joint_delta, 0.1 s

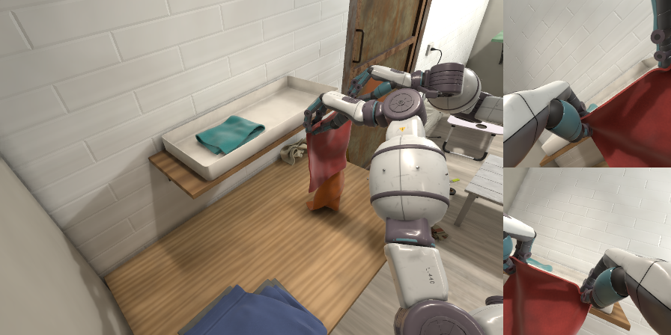R joints 86 59 -32 133 21 -79 70, 741 -272 424, 72 8 -69, 68 -25 68, 0, tips 21 50 154, 30 63 155, 7 63 154. L joints 108 22 -58 110 19 -79 49, 830 -86 415, 62 -9 -78, -73 28 -62, 0, tips 19 -48 154, 31 -61 154, 4 -62 154. Torso joints 373. Base. Camera 689 638 844, 36 -71 -61, -92 -37 -11

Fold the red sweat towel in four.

R495500512501499484523500t504536483i498476488m500489494 L518496498493517505469500t507463483i497523489m502511494 B500500500
